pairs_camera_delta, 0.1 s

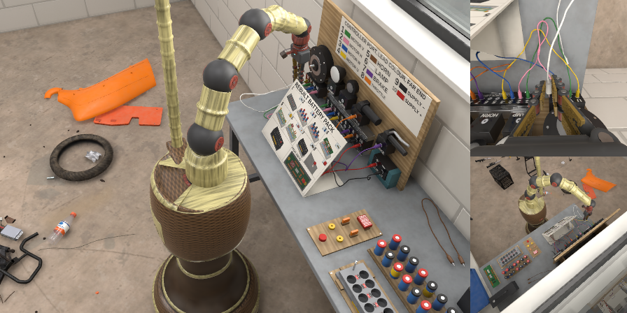R 295 -356 2152, 8 66 75, -39 -67 63, 12. Base. Camera 1483, 1 -69 -72

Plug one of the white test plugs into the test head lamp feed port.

position x=+36 y=+14 z=-26 rotation rx=-0.1 ry=+0.8 rz=+0.3 grip=-6 | base forward=+0 left=+0 turn_left=+0.0
